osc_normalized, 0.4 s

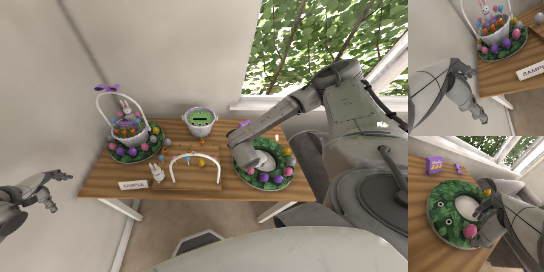R 384 -346 112, 3 -2 -100, 23 -97 3, 54, tips 13 15 134, 26 86 136, 7 85 136, -11 44 68. L 464 441 185, 0 0 -100, -100 0 0, 104, tips 9 10 133, 25 -112 135, 6 -113 135, -11 -113 131. Base. Head -17 49. Camera 128 -23 722, 63 -19 -75, -29 -96 0

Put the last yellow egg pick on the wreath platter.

[0.257, 0.229, 0.088, 0.068, 0.155, 0.677, -0.15, 0.000, 0.000, 0.000, 0.000, 0.000, 0.000, 0.000, 0.000, 0.000, 0.000, -0.003, 0.007, 0.003, 0.003, -0.002, 0.000, 0.000, 0.000, -1.00, 0.000, 0.000, 0.000, 0.000, 0.000, 0.000, 0.000, 0.000, 0.000, 0.000, 0.000, 0.000, 0.000, 0.000, 0.000, 0.000, 0.000]
